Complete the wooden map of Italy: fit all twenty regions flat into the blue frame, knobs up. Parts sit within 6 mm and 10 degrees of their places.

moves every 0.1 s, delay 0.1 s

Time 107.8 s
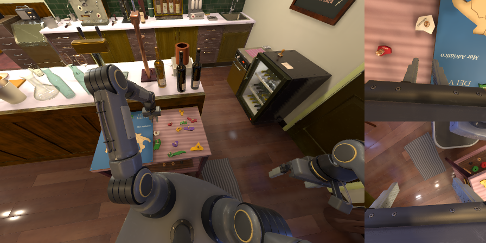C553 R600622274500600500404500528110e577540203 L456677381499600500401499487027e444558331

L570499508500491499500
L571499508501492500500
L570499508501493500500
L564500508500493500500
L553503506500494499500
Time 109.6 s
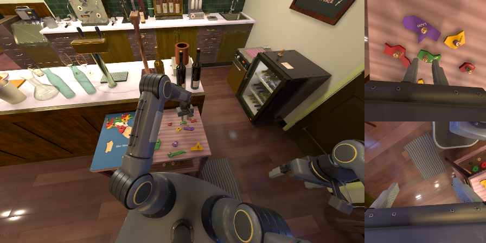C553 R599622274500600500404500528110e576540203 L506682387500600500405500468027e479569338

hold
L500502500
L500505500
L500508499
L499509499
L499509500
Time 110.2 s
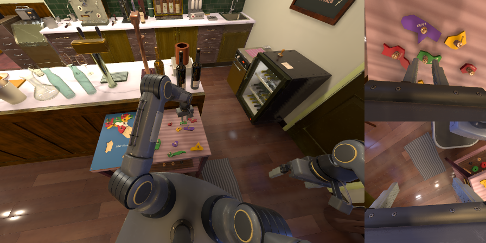C553 R599622274500600500404500528110e576540203 L506684387500600500405500468027e479570338

L499507500
L500504499
hold
hold
L500499500500500500480
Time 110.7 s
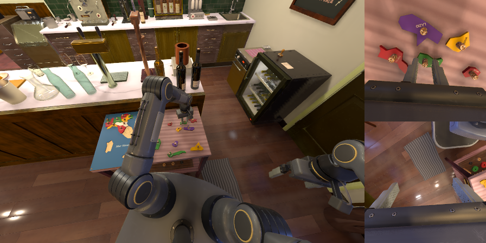C553 R599622274500600500404500528110e576540203 L506687387500600500405500468027e479572340

hold
hold
L499499499
hold
hold
hold
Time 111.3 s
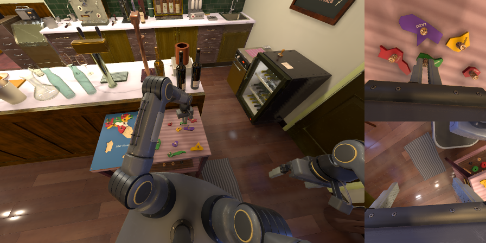C553 R599622274500600500404500528110e576540203 L506687387500600500405500468010e479572340

hold
L500493500
L499486499
L496477499
L491473497500502500500
L478476496500505500500
L463484494500509500500
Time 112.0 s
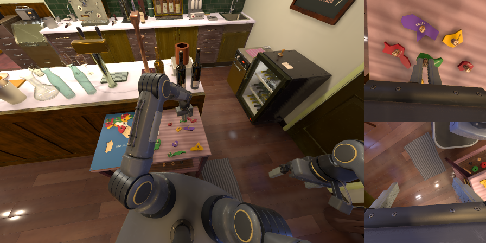C553 R599622274500600500404500528110e576540203 L505679387500600500405500468010e477567337

L448492492500512500500e461485495
L440497490500515500500e456488495
L435499489500516500500
L435499489500516500500
L434499489500516500500
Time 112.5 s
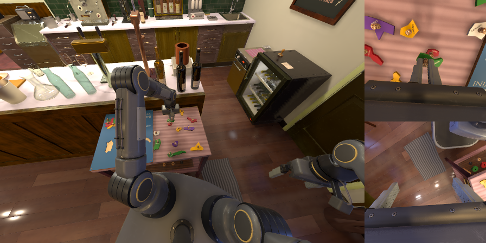C553 R600622274500600500404500528110e577540203 L480675383500600500401500490010e459559333

L435500489500516500500
L435500489500516501500
L433500489500517501500
L434499489500517500500
L435499489500516500500
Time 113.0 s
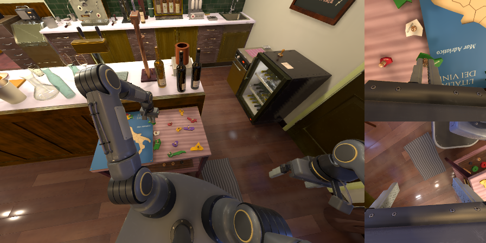C553 R600622274500600500404500528110e577540203 L446675378500600500402500518010e438557327

L434499489500516501500
L438500489500516501500
L446500490500514500500
L456502492500511500500
L471508495500507500500
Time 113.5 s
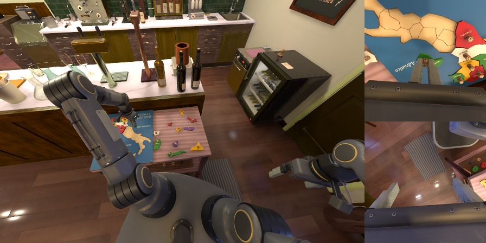C553 R600622274500600500404500528110e577540203 L415675372500600500410500544010e421559320

L486514497500504500500
L495515499
L499512499
L500507499
hold
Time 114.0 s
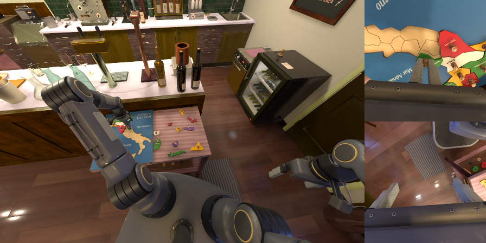C553 R600622274500600500404500528110e577540203 L406681371500600500414500551010e416563321

hold
hold
hold
hold
L501499499
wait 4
L501501500
L501502500
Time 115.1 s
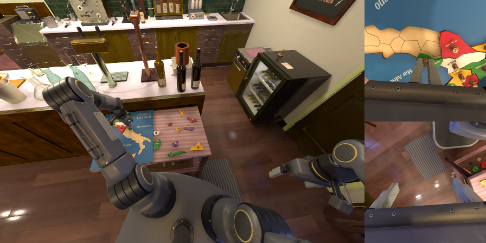C553 R600622274500600500404500528110e577540203 L407682371500600500414500551010e416564321

L500504500
L499504499
L499504499
L500503499
L501502500500499500500
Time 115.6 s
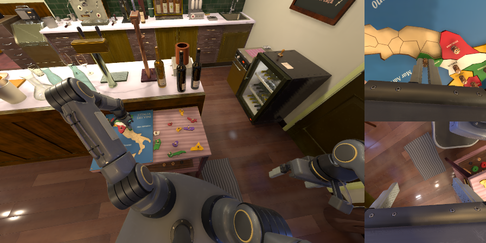C553 R600622274500600500404500528110e577540203 L407684371500600500414500551010e416565322

L501501501
hold
hold
hold
L500499499501500500510
L500499499501500500509
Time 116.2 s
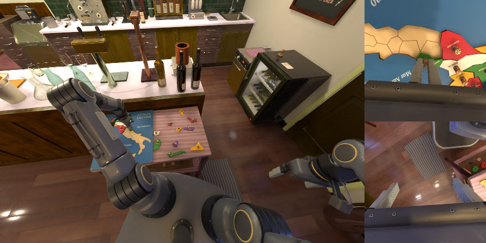C553 R600622274500600500404500528110e577540203 L407685372500600499413500550010e416566323

hold
hold
hold
hold
hold
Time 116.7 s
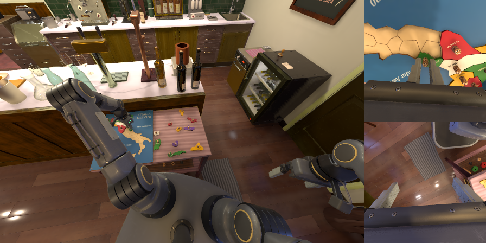C553 R600622274500600500404500528110e577540203 L407685372500600500413500550019e416566323

hold
L501497499
L501492499
L502485499
L505480499500499500500
L516481500500497500508
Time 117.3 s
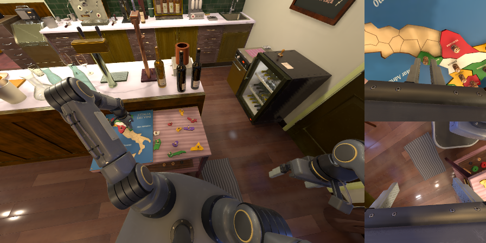C553 R600622274500600500404500528110e577540203 L407682372500600500413500550019e417564322

L532487500500495500500
L549494500500493500500
L562497500500490500500
L569499500500488500500
L572499500500488500500
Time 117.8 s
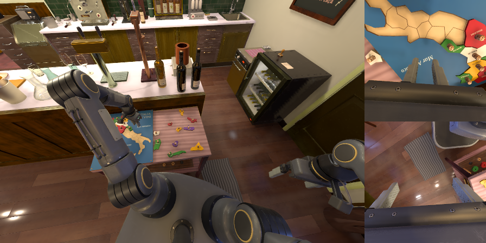C553 R600622274500600500404500528110e577540203 L425677372500600500409500540027e426557322

L573499500500488500500
L574499500500488500500
L573500500500488500500e540500512
L572500500500488499500e541502510
L570499500500488499500e543503508
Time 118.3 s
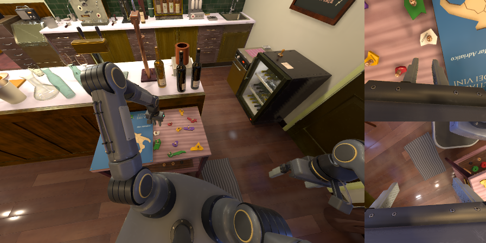C553 R600622274500600500404500528110e577540203 L462677373499600500402499521027e447555329

L566499500500488500500e544504506
L555502499500491500500
L541508499500493499500
L524511500500496499500
L510511500
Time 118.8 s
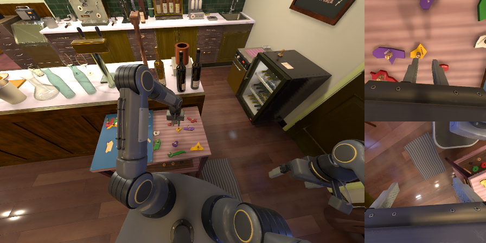C553 R599622274500600500404500528110e576540203 L492678373500600500400500503027e466558332

L503507500
L499503499
hold
hold
hold
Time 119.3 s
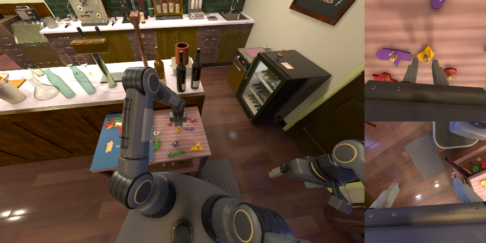C553 R600622274500600500404500528110e576540203 L495682373500600500400500502027e469560334

hold
hold
hold
L499500500
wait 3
L499502499
L499505499
L499508499
L499509499
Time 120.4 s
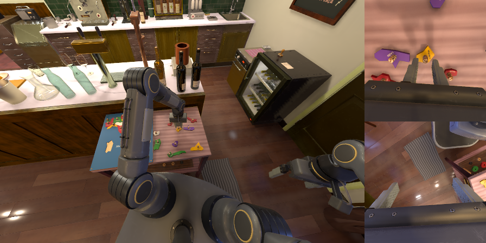C553 R600622274500600500404500528110e576540203 L495683373500600500400500502027e469561334

L499509499
L499507499
L500504500
hold
hold
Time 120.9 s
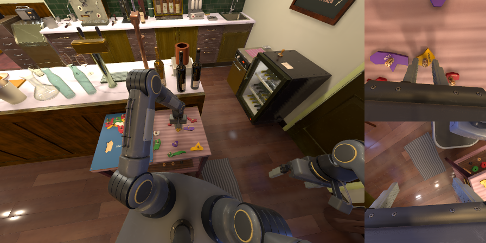C553 R600622274500600500404500528110e576540203 L495687373500600500400500502027e470564336

L499499499500499500479
hold
hold
hold
hold
hold
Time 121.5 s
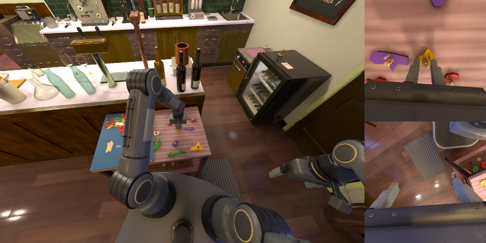C553 R600622274500600500404500528110e576540203 L495687373500600500400500501014e470564336

hold
hold
L500493499
L499486499
L496477499500499500500
L490474499500496500500
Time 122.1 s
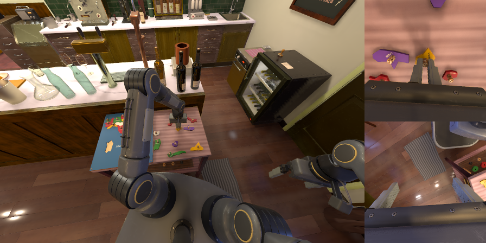C553 R599622274500600500404500528110e576540203 L495683373500600500400500501010e469562335

L476477499500490500500
L460483498500483500500
L444492496500476500500
L435497496500471500500
L430500496500469500500
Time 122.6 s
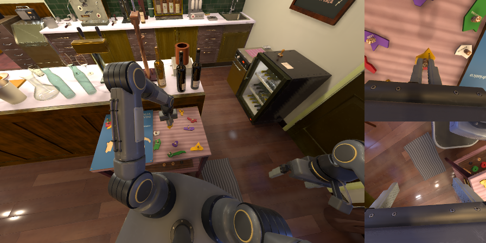C553 R600622274500600500404500528110e577540203 L476675372500600500404500473010e460554329

L428500496500469500500
L427499496500468500500
L427499496500468501500
L428499496500468501500
L428500496500468500500
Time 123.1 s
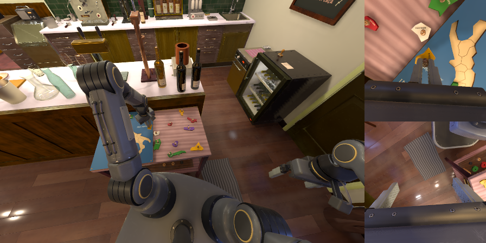C553 R600622274500600500404500528110e577540203 L440675370500600500433500426010e445552325

L430499496500469500500
L431499496500470500500
L438500496501473501500
L450503497501478501500
L469509498500486500500
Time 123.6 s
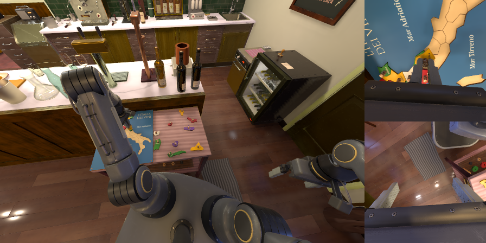C553 R600622274500600500404500528110e577540203 L406675368500600500479500402010e432556324

L483514498500493500500
L494515499
L499511499
L501506499
L501502499500500500500
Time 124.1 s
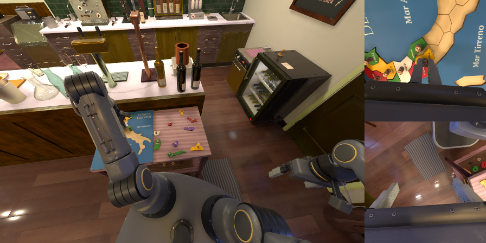C553 R600622274500600500404500528110e577540203 L400682368500600500488500401010e428562327

hold
hold
hold
hold
L501499500
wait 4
L501500498500497500500
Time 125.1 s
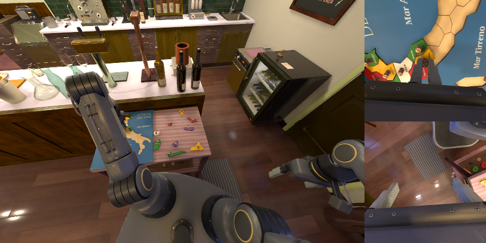C553 R600622274500600500404500528110e577540203 L400682368500600500488500401010e428562328

L501501498500495500500
L500503498500495500500
L499504499
L499504499
L500504500
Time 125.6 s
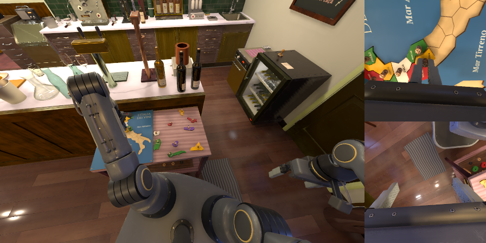C553 R600622274500600500404500528110e577540203 L400684368500600500494500400010e428563329

L501503500
L501502500
hold
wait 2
L500499500500500500510
L500499500500500500509
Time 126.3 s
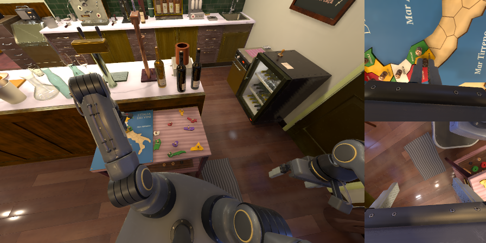C553 R600622274500600500404500528110e577540203 L400685368500600500494500400010e428564330

hold
hold
hold
hold
L500496499
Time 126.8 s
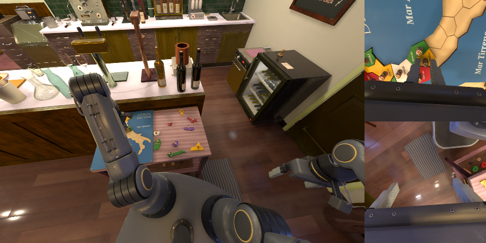C553 R600622274500600500404500528110e577540203 L400685368500600500494500400019e428564330

L500492499
L502486499
L505481499
L515481499500502500508
L531487500500503500500
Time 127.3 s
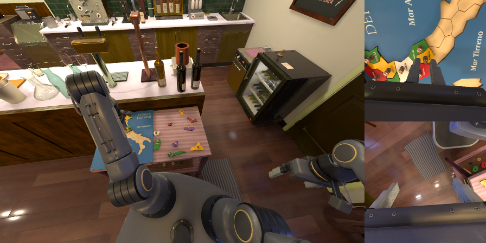C553 R600622274500600500404500528110e577540203 L401679368500600500494500400019e430561328

L547494501500504500500
L560497502500505500500
L566499502500506500500
L569499503500506500500
L568499502500506500500e533494502
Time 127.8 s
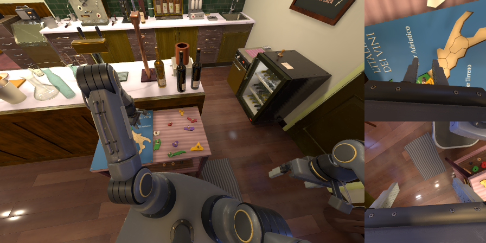C553 R600622274500600500404500528110e577540203 L429677369500600500485500401027e442555327

L568499502500506500500
L569500502500506499500
L569500502500506499500
L569499503500506500500
L570499503500506500500
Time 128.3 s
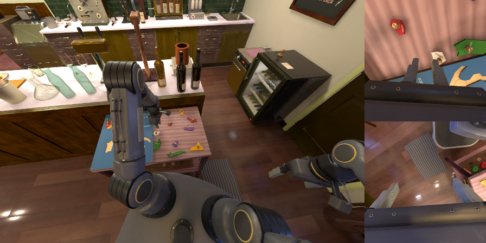C553 R600622274500600500404500528110e577540203 L464677371500600500475500403027e460553328

L569499502500506500500
L569499502501506499500
L568500502501506499500
L564500502500505499500
L552503502500504500500
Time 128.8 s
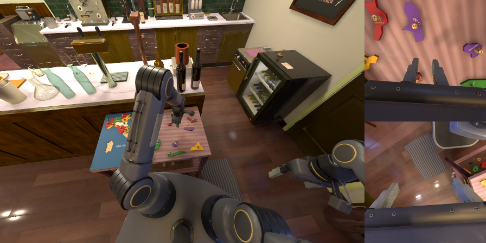C553 R599622274500600500404500528110e576540203 L498677373500600500465500406027e481556327

L538507501500503500500
L521511500500502500500
L509511500
L502507500
L500503500
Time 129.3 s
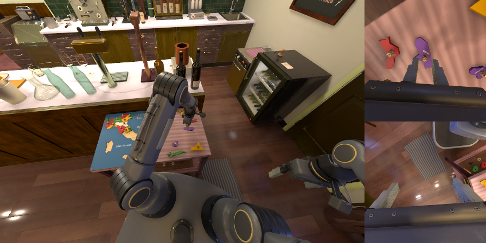C553 R599622274500600500404500528110e576540203 L513681373499600500461500408027e493562327

hold
hold
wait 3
L498500499
L497500499
hold
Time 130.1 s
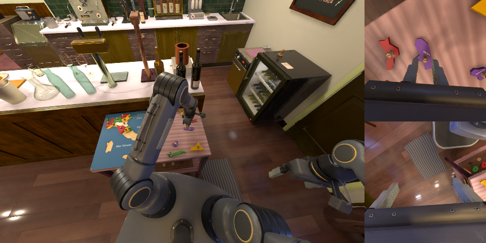C553 R599622274500600500404500528110e576540203 L513682373500600500461500408027e493563328

hold
hold
L500502499
L500505499
L500508500
L499509500
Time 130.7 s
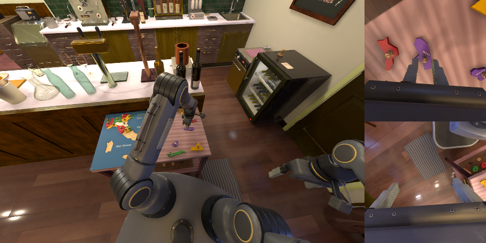C553 R599622274500600500404500528110e576540203 L512683373500600500461500408027e493563328

L499509500
L499507499
hold
hold
hold
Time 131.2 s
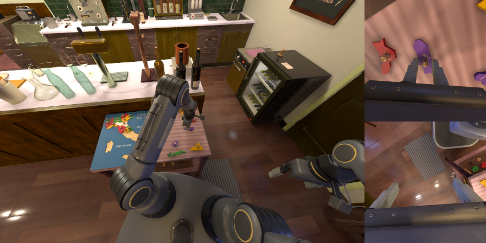C553 R599622274500600500404500528110e576540203 L512687373500600500461500408027e494566330

L499500500500500500479
hold
hold
hold
hold
hold
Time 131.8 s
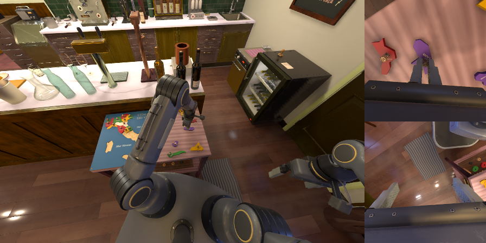C553 R599622274500600500404500528110e576540203 L512687373500600500461500408010e494566330

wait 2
L500493499
L499485499
L496477499
L490473498500501499500
L476477496500503500500
L459483495500505500500
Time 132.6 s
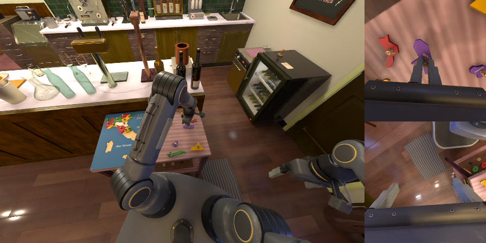C553 R599622274500600500404500528110e576540203 L511680373500600500460500408010e491561327

L443492493500507500500
L433497492500509500500
L429500490500509500500e450489502
L428500490500509500500
L428499490500509500500
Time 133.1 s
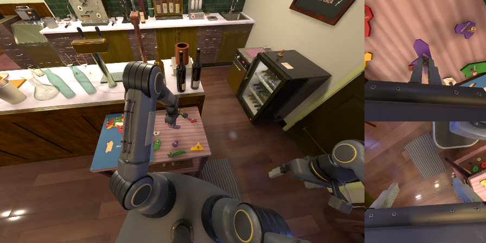C553 R599622274500600500404500528110e576540203 L483675370500600500449500414010e471552326

L428499490500509501500
L428499491500509501500
L427500491500509500500
L428500490500509500500
L429499490500509500500
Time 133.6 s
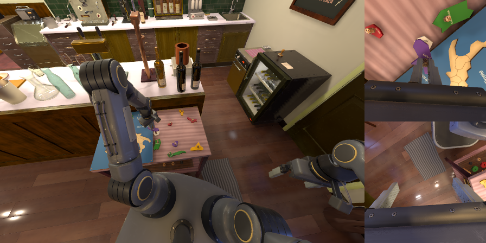C553 R600622274500600500404500528110e577540203 L446675365500600500436500423010e447550323

L428499490500509501500
L430500491500509501500
L441501492500508500500
L450502493500507500500
L468508495
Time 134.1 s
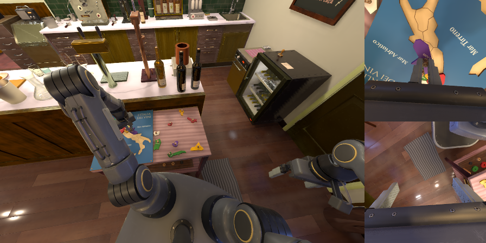C553 R600622274500600500404500528110e577540203 L412675361500600500425500434010e428553318

L484514497500502500500
L495515499
L499512500
L500506500
hold
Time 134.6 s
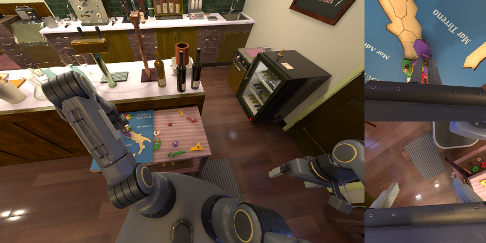C553 R600622274500600500404500528110e577540203 L403681359500600500422500437010e422558320

L500500499
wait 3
L501499499
L502499499
hold
hold
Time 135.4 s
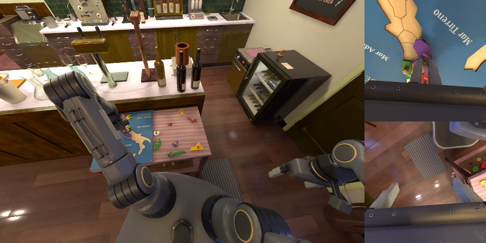C553 R600622274500600500404500528110e577540203 L403682359500600500422500437010e422558321

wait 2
L500501499500501500500
L500503499
L500504500
L500504500
L500504500
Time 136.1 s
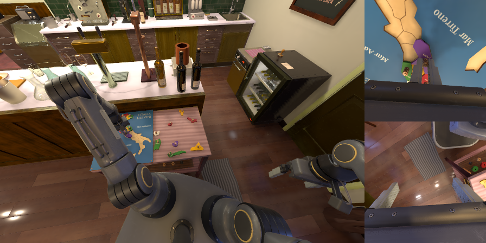C553 R600622274500600500404500528110e577540203 L403684359500600500422500438010e422559321

L499503500
L499502499500501500500
L499501498
hold
hold
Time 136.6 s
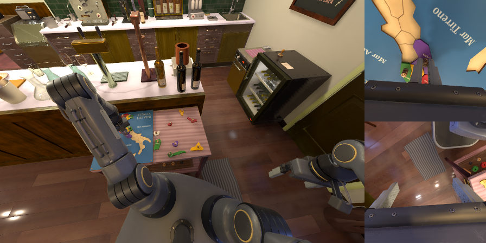C553 R600622274500600500404500528110e577540203 L402685359500600500421500438010e421560322

hold
L500499499500500500510
L500499500500500500509
hold
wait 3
L500497499
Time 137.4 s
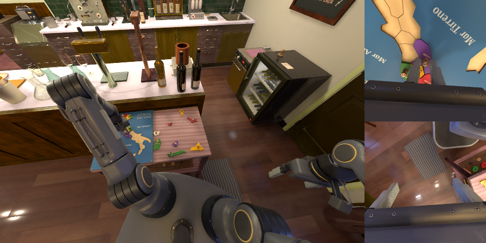C553 R600622274500600500404500528110e577540203 L402685359500600500421500438019e421560322

L500492499
L502486499
L505480499
L515481500501501500508
L528487501
